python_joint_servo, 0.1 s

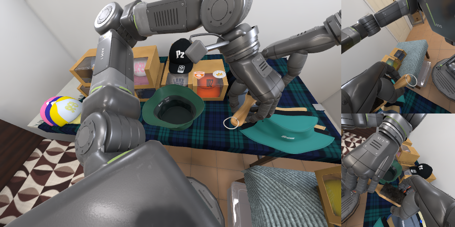R joints 111 0 -83 62 -52 79 143, 457 143 300, -17 -4 -99, -24 97 0, 44, tips 13 17 124, 19 76 126, 3 75 125, -14 74 122, -28 73 110. L joints 128 61 -94 128 124 -61 -17, 341 121 291, 0 -2 -100, -12 99 -2, 19, tips 16 -30 124, 20 -66 125, 6 -63 126, -12 -60 121, -28 -62 109. Torso joints 184. Camera 117 66 556, 25 53 -81, 80 -58 -13
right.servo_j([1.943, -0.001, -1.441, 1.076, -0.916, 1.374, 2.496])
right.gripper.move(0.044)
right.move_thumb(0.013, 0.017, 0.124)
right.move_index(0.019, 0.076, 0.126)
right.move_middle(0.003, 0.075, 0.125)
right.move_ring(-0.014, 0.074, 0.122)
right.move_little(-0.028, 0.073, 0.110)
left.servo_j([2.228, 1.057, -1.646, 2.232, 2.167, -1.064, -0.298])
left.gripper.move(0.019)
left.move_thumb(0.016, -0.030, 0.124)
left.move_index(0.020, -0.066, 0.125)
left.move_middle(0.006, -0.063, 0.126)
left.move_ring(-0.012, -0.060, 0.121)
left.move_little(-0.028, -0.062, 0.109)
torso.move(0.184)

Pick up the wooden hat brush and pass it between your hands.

right.servo_j([1.943, -0.001, -1.441, 1.077, -0.916, 1.374, 2.496])
right.gripper.move(0.047)
right.move_thumb(0.015, 0.016, 0.124)
right.move_index(0.020, 0.078, 0.126)
right.move_middle(0.003, 0.079, 0.125)
right.move_ring(-0.013, 0.077, 0.122)
right.move_little(-0.028, 0.079, 0.109)
left.servo_j([2.229, 1.058, -1.646, 2.232, 2.165, -1.063, -0.296])
left.gripper.move(0.005)
left.move_thumb(0.020, -0.071, 0.102)
left.move_index(0.020, -0.043, 0.116)
left.move_middle(0.005, -0.045, 0.118)
left.move_ring(-0.012, -0.055, 0.119)
